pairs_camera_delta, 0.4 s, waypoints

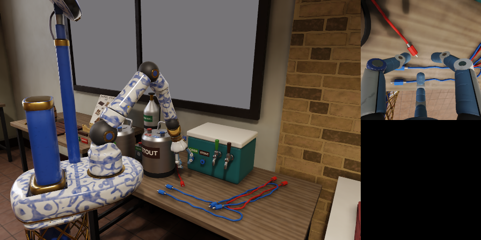R 17 247 1423, 24 92 29, 57 11 -81, 45, tips 0 -30 147, 26 15 146, -27 15 147. Base. Camera 752, 1 -96 -26

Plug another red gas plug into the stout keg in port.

position x=+12 y=+21 z=+12 rotation rx=-8.2 ry=-30.1 rz=-2.1 thumb thumb_x=+0 thumb_y=-1 thumb_z=+0 index index_x=+1 index_y=+0 index_z=+0 middle middle_x=+0 middle_y=+0 middle_z=+0 | base forward=+0 left=+0 turn_left=+0.0
